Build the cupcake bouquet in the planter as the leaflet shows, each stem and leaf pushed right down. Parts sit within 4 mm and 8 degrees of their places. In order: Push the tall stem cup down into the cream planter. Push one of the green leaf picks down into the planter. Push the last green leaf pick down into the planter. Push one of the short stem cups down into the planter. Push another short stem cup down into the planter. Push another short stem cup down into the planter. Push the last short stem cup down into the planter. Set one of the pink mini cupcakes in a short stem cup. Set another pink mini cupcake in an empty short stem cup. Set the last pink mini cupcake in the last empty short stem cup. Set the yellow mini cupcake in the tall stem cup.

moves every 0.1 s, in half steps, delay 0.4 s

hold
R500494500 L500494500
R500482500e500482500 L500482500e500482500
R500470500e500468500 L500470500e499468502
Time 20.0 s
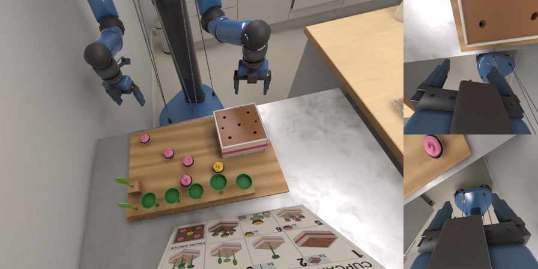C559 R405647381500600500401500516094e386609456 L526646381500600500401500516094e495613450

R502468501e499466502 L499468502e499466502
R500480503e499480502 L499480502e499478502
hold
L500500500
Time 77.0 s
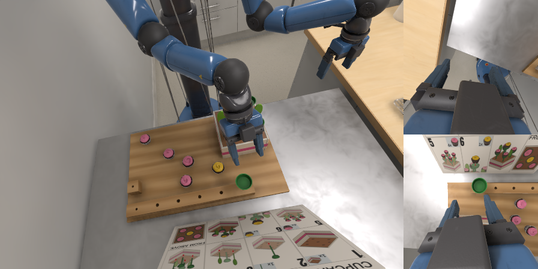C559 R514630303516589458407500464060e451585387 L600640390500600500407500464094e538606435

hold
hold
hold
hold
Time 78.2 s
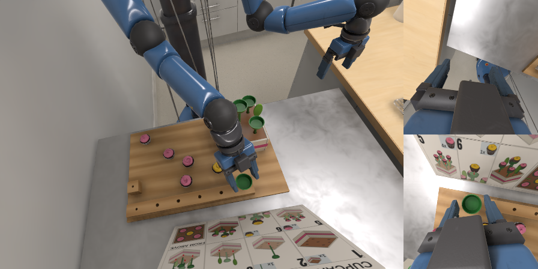C559 R511643292523588459413500451060e450579380 L600640390500600500407500464094e538606435

R499500502
hold
hold
hold
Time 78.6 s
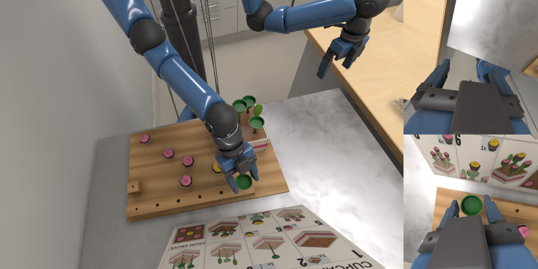C559 R511646292523588459413500451060e451578379 L600640390500600500407500464094e538606435

hold
R500496500
R499484502
R500466500
R500450500
R497440503
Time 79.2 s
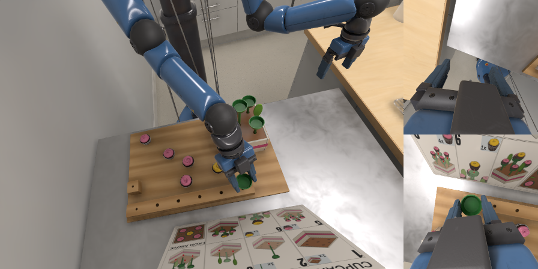C559 R511646292523588459413500451047e451578379 L600640390500600500407500464094e538606435

R489444519
R479452540
R464466561
R450476575
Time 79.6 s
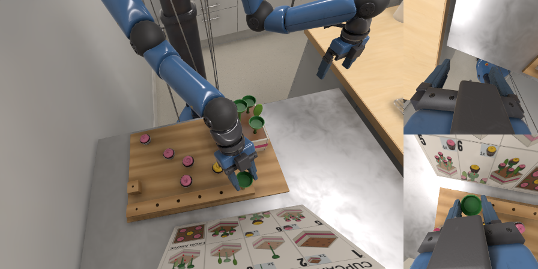C559 R511639292523588459413500451047e450580380 L600640390500600500407500464094e538606435

R442484582
R439486582
R437488580
R440486580
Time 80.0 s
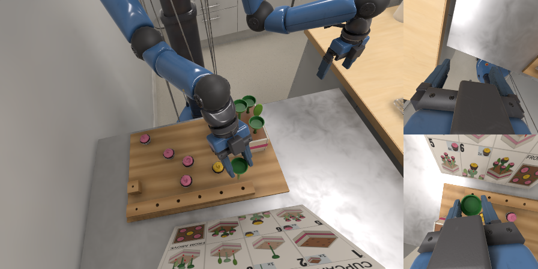C559 R507629300523588459413500451047e445589387 L600640390500600500407500464094e538606435

R449484585
R464482590
R492478590
R522478589
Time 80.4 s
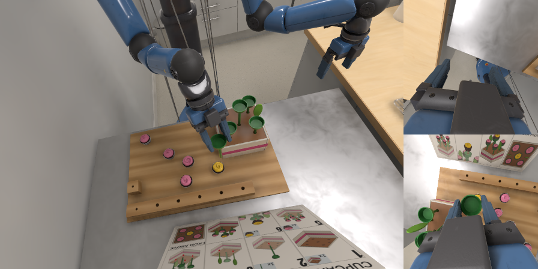C559 R493625318523588459413500451047e434601401 L600640390500600500407500464094e538606435

R551486579
R567498567
R561512552
R541520538
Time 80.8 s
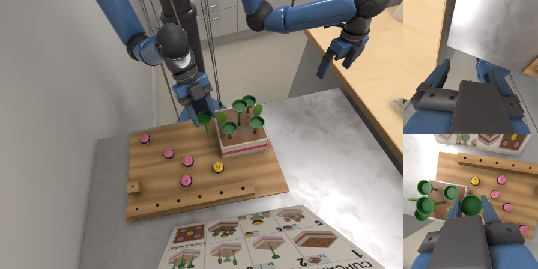C559 R486620337523588459413500451047e426607414 L600640390500600500407500464094e538606435

R519514521
hold
R500500500
hold
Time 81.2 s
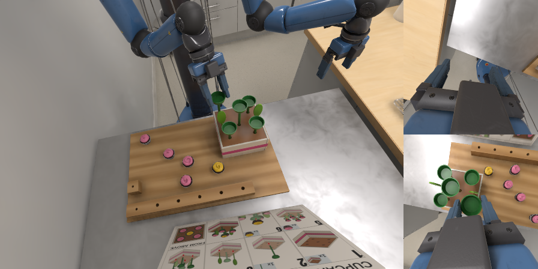C559 R498620352522588459413499451047e429607418 L600640390500600500407500464094e538606435

R500500500
R500506500
R500514503
R499520502
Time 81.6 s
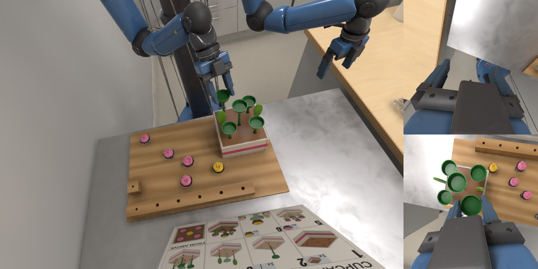C559 R500622355523588459413500451047e430607419 L600640390500600500407500464094e538606435

R499526502
R500540500
R500550500
R500546500
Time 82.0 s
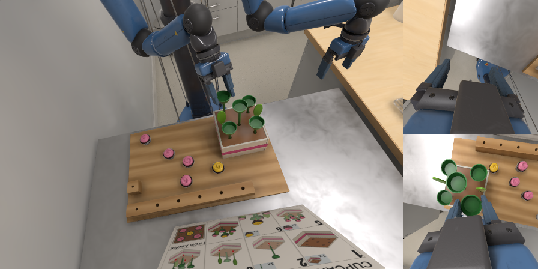C559 R501623355523588459413500451047e429608420 L600640390500600500407500464094e538606435

R500532500
R499516502
hold
R499502502
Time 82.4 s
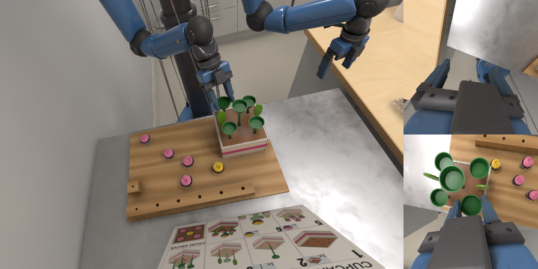C559 R500632355523588459413500451047e426608422 L600640390500600500407500464094e538606435

hold
R500502500500502500508
hold
hold
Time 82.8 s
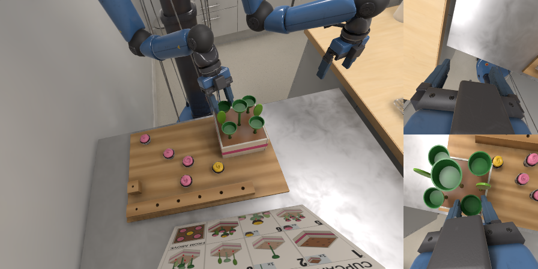C559 R500636355523588459413500451047e425609423 L600640390500600500407500464094e538606435

hold
hold
hold
R500494500
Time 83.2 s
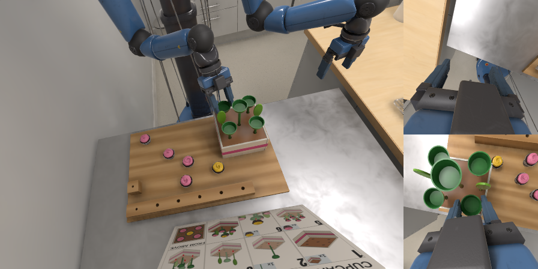C559 R500636355523588459412500452048e425609423 L600640390500600500407500464094e538606435

R500474500
R497456500
R480458502502500501500
R457472501503500503500
